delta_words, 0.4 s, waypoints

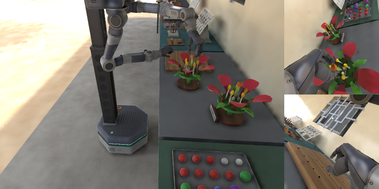R 218 584 1374, 62 64 45, 51 -77 40, 15, tips 15 26 125, 15 68 125, 7 43 74, -10 40 66, -22 39 59. L 307 451 1054, -8 100 2, -60 -6 80, 30, tips 14 -24 124, 24 -69 125, 6 -70 126, -10 -40 66, -21 -39 59. Base. Camera 1519, -1 58 81, 100 2 0

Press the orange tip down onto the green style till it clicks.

R right 0 open 1t500500500i500500500m500501499r500500500l500500499 L left 8 up 30 away 3 tipnear 1 tipright 3 open 1t500500500i500501500m500500500r500500500l500500500
